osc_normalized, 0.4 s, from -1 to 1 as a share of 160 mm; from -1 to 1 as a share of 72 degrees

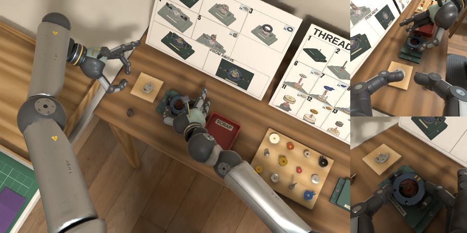R 571 298 47, 57 52 -64, 69 -73 2, 51, tips 0 -35 145, 23 86 142, 0 34 147, -23 87 141. L 565 459 125, 17 -81 -57, -98 -19 -1, 15, tips 0 17 129, 23 -103 129, 0 -15 130, -23 -103 129. Camera 158 120 1271, 29 14 -95, 40 -91 -1

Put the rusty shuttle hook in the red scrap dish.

[-0.042, -0.142, 0.360, -0.003, 0.007, -0.013, 0.42, 0.000, 0.000, 0.000, 0.000, -0.011, 0.006, 0.000, 0.000, 0.000, 0.000, -0.008, 0.004, -0.002, -0.011, -0.004, 0.000, 0.000, 0.000, 0.76, 0.000, 0.000, 0.000, 0.000, 0.000, 0.000, 0.000, 0.000, 0.000, 0.000, 0.000, 0.000]
